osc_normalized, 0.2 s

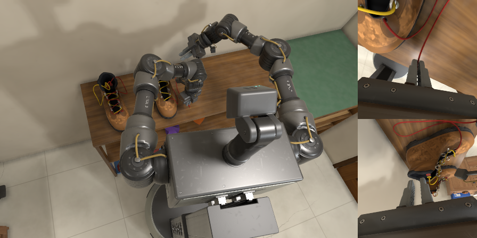R 671 2 255, 4 64 -77, -98 -11 -14, 14. L 492 -18 83, 1 0 -100, 45 -90 0, 4. Base. Camera -100 242 1196, 41 -16 -90, -16 -98 10

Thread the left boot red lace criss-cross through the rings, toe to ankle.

[0.000, 0.000, 0.000, 0.000, 0.000, 0.000, 0.74, -0.017, 0.110, 0.064, -0.002, 0.008, 0.225, 0.99, 0.000, 0.000, 0.000]
